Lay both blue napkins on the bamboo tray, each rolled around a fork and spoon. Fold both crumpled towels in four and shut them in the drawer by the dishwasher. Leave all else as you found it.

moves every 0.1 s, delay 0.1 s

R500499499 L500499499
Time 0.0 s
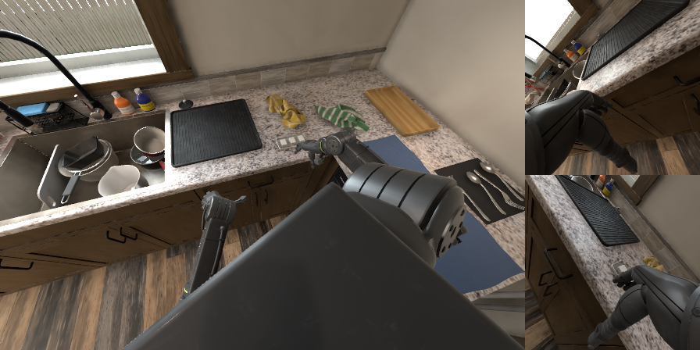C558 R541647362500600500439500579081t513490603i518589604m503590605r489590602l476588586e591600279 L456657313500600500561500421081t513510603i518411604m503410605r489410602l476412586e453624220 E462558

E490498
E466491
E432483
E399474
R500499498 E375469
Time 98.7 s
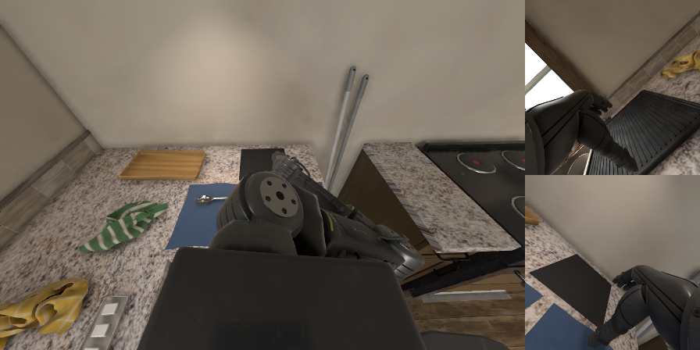C546 R510623378499594534496466594081t512490603i517589604m503590605r489590602l476588586e560595283 L401622179448585504585553494081t513510603i518411604m503410605r489410602l476412586e500611126 E414546

hold
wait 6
R499500500
R498500500 B500500499
R497500500 B500500498
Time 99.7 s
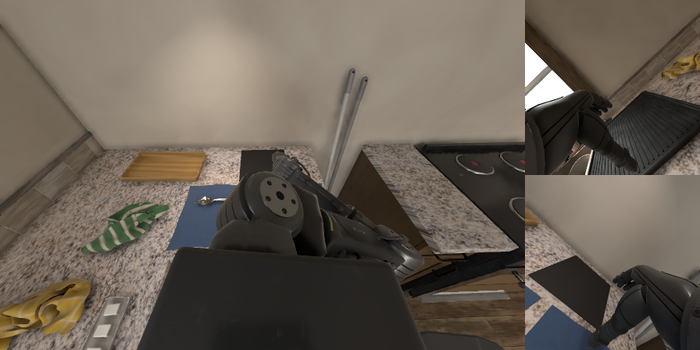C546 R510623378499594534496466594081t512490603i517589604m503590605r489590602l476588586e560594283 L401622179448585504585553494081t513510603i518411604m503410605r489410602l476412586e500609126 E414546

R496500500 B500500497
R496500500500499500500 B500500497
R495500500 B500500496
R495500500 B500501495
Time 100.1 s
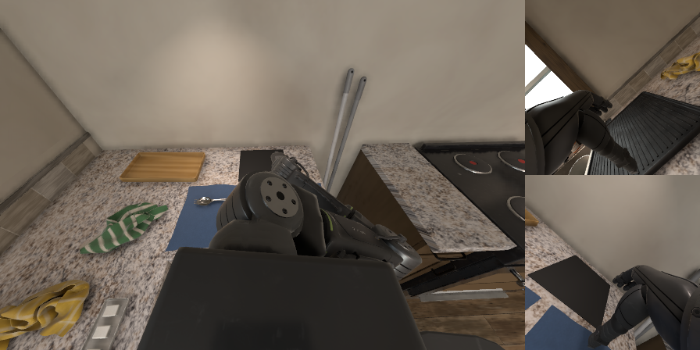C546 R509623378499594534496466594081t512490603i517589604m503590605r489590602l476588586e560595284 L401622179448585504585552494081t513510603i518411604m503410605r489410602l476412586e500609126 E414546

R493500500500499500500 B501501494
R492499500500498500500 B501500494
R491499500 B500500493
R491500501500498500500 B500500492
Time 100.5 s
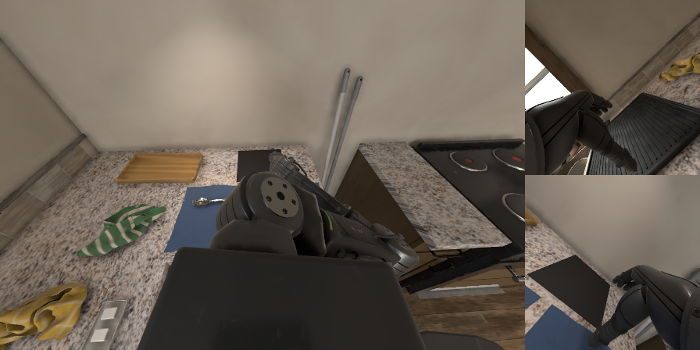C546 R507623378498594534494466594081t512490603i517589604m503590605r489590602l476588586e559596285 L401622179448585504585553494081t513510603i518411604m503410605r489410602l476412586e500609127 E414546

R490500501500498500500 B500501492
R489500500500497500500 B501501491
R488500500 B501501491
R487500499500497500500 B501500490
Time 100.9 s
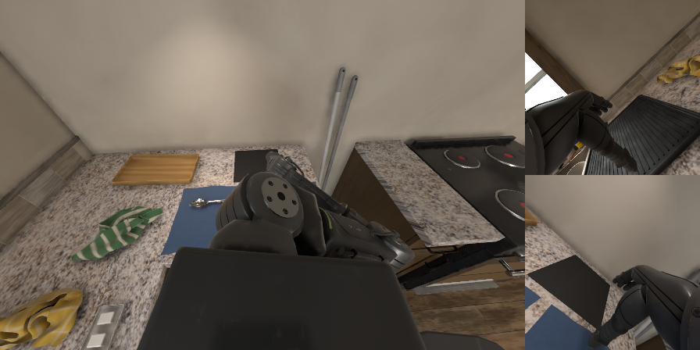C546 R503623378497594534492466594081t512490603i517589604m503590605r489590602l476588586e559596286 L401622179448585504585553494081t513510603i518411604m503410605r489410602l476412586e500609126 E414546

R486500500 B500500489
R486500500500497500500 B500501488
R486500500500497500500 B501501487
R485499499500497500500 B501501487
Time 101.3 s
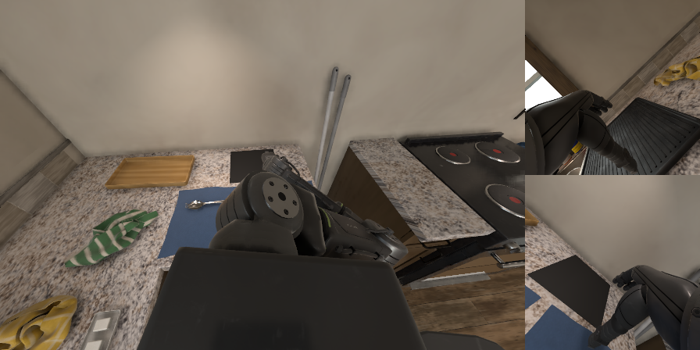C546 R499623378496594534489466593081t512490603i517589604m503590605r489590602l476588586e558598289 L401622179448585504585552494081t513510603i518411604m503410605r489410602l476412586e500609126 E414546

R483499499500497500500 B501500487
R482500500500496500500e497502511 B500501486
R482500500500496500500e497502511 B501501485
R482500499500496500500e496502511 B501501484
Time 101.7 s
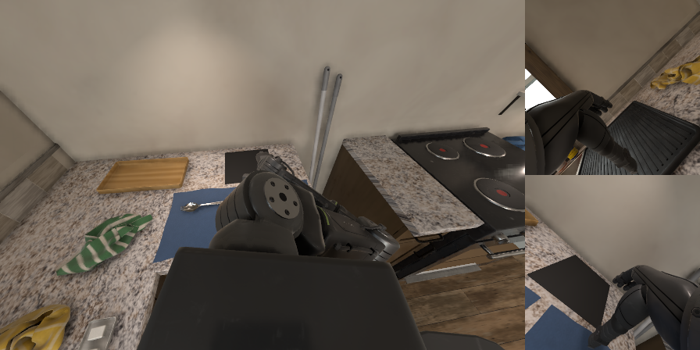C546 R494623378495594534486466593081t512490603i517589604m503590605r489590602l476588586e556599292 L401622179448585504585552494081t513510603i518411604m503410605r489410602l476412586e500609127 E414546

R481500498500496500500 B501501484
R479500498500496500500 B500501483
R479500498500496500500 B501501483
R479499497500496501500 B501501482
